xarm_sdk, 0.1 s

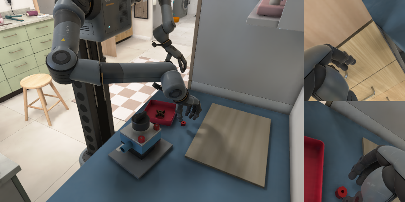R 556 -191 48, 0 0 -100, 39 92 0, 31, tips 17 23 123, 26 70 125, 6 70 124, -15 71 121. L 344 236 46, 1 0 -100, -100 0 -1, 96, tips 17 13 122, 29 -106 123, 6 -107 125, -18 -107 121. Camera 727 -861 580, -36 75 -56, 90 44 1
right.set_servo_cartesian([555.8, -190.8, 48.5, 179.8, -0.2, 157.0])
right.set_gripper_position(277)
right.move_thumb(16.8, 22.6, 123.2)
right.move_index(25.7, 70.4, 124.6)
right.move_middle(5.6, 70.3, 124.4)
right.move_ring(-14.7, 70.9, 121.0)
left.set_servo_cartesian([344.4, 235.5, 46.3, -179.7, -0.1, -90.0])
left.set_gripper_position(850)
left.move_thumb(16.9, 12.6, 122.0)
left.move_index(29.1, -106.0, 123.5)
left.move_middle(5.6, -106.9, 124.6)
left.move_ring(-18.0, -107.0, 121.0)

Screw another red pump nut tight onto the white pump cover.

right.set_servo_cartesian([552.0, -190.8, 26.6, 179.8, -0.2, 157.0])
right.move_thumb(16.9, 22.5, 123.2)
right.move_index(25.7, 70.3, 124.6)
right.move_middle(5.6, 70.7, 124.3)
right.move_ring(-14.9, 70.5, 121.0)
left.set_servo_cartesian([344.3, 235.6, 46.3, -179.7, -0.1, -90.0])
